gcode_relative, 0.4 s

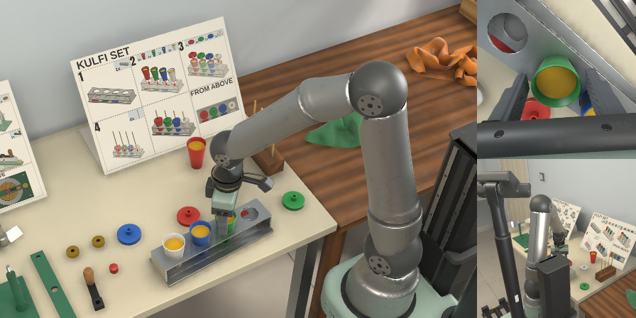R 259 -300 84, 0 0 -100, 64 77 0, 61. Base. Camera 759 550 1299, -37 -59 -72, -87 49 4

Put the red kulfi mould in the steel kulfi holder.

G91 G1 X-6.0 Y-29.4 Z49.7 A0.3 B0.4 C0.0 S61.3
